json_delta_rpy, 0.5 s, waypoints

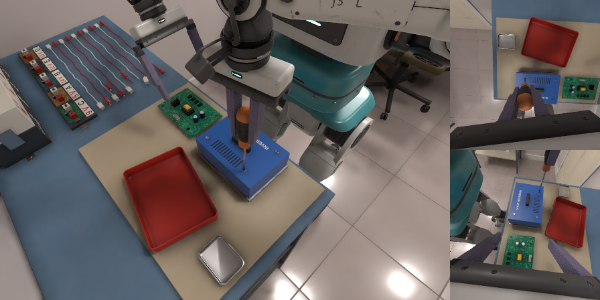R 352 -169 172, 0 50 -87, 100 0 -1, 128. L 393 85 227, 1 0 -100, 20 -98 0, 29. Base. Camera 615 302 614, -35 -45 -82, -74 67 -5

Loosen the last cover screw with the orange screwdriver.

{"right": {"position": {"x": 0.3, "y": 0.0, "z": 0.2}}, "left": {"position": {"x": 0.5, "y": 0.2, "z": -0.9}, "rotation": {"roll": 0.0, "pitch": 0.3, "yaw": 61.0}, "grip": 0.00}, "base": {"forward": -0.2, "left": 0.0, "turn_left": 0.0}}
